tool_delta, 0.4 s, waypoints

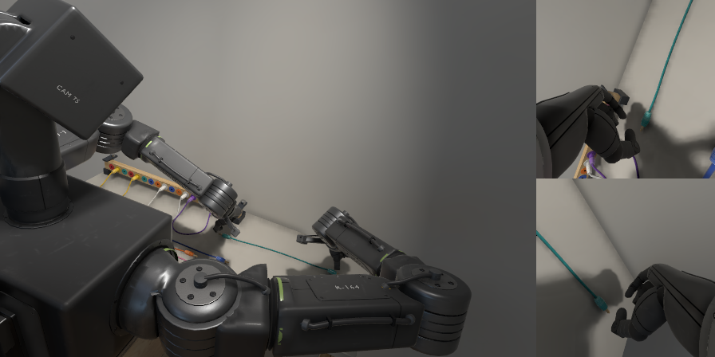R 291 607 661, 30 95 -12, 36 0 93, 10, tips 14 23 90, 14 56 92, 5 37 63, -8 34 55, -18 33 50. L -30 608 751, -29 93 21, -57 0 -82, 10, tips 15 -24 91, 15 -56 92, 6 -37 62, -8 -34 55, -18 -33 50. Base. Camera 647, 8 50 86, 99 -16 0

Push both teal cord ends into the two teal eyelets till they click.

R500500500500500500499t500500500i500500500m500500500r500500500l501500499 L499504498492503478501t500500500i500500500r500500500l500500499 B500500500
